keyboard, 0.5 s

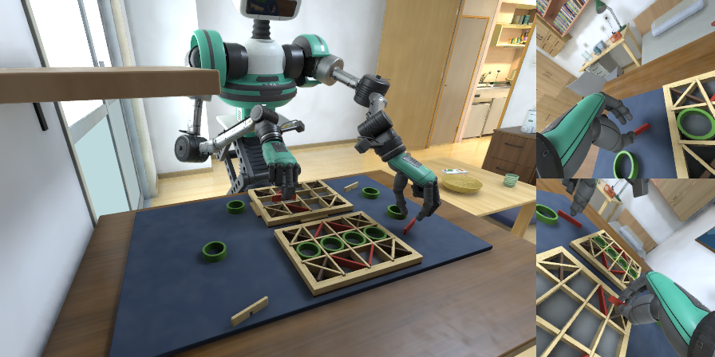R 43 310 610, -2 98 -19, 40 -17 -90, 0, tips 15 41 124, 23 55 126, 6 55 125, -10 43 56, -22 42 51. L 338 322 539, 8 99 -9, -71 12 69, 20, tips 15 -30 124, 24 -64 126, 7 -64 126, -10 -40 66, -22 -39 59. Base. Camera 384, 0 40 92, 100 1 0

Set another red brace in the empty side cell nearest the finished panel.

R> d46 w13 q20 j1
